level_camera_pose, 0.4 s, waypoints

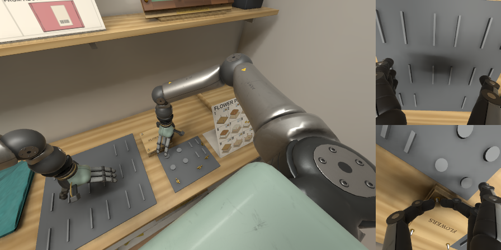R -103 638 439, 0 100 0, -38 0 -93, 9, tips 0 -16 129, 23 85 142, 0 11 131, -23 85 142. L -396 589 179, -1 100 -1, -89 -1 -46, 126, tips 0 92 134, 23 -90 136, 0 -90 136, -23 -90 137. Base. Head -34 49. Camera 695, 0 75 66, 100 0 0
R474660360500600500462500407009t500500500i500500500m500500500r500500500 L401647295499600499411499454126t500500500i500500500m500500500r500500500 B500500500 E500500

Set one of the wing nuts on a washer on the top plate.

R476653356500600500459500409025t500492500i500517488m500509500r500517488 Li500501500r500501500 E501500
